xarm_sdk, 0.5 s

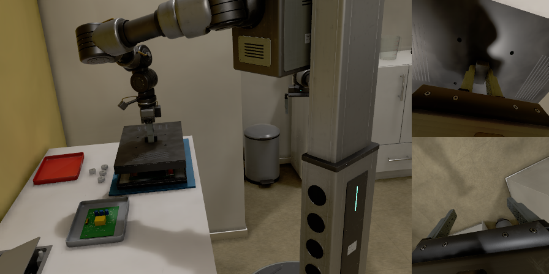R 425 -503 24, 0 0 -100, 74 68 0, 110. L 476 269 112, 0 0 -100, 83 -55 0, 23. Base. Camera -717 955 645, 73 -57 -37, -63 -77 -6
right.set_servo_cartesian([425.2, -502.8, 23.9, -180.0, -0.1, 132.6])
right.set_gripper_position(850)
left.set_servo_cartesian([476.2, 269.1, 112.0, 180.0, -0.1, 56.4])
left.set_gripper_position(181)
base.move(0.0, 0.0, 0.0)

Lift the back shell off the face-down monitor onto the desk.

right.set_servo_cartesian([424.7, -502.8, 24.4, -180.0, 0.0, 132.5])
left.set_servo_cartesian([373.7, 319.4, 130.8, 180.1, 0.0, 56.4])
left.set_gripper_position(3)
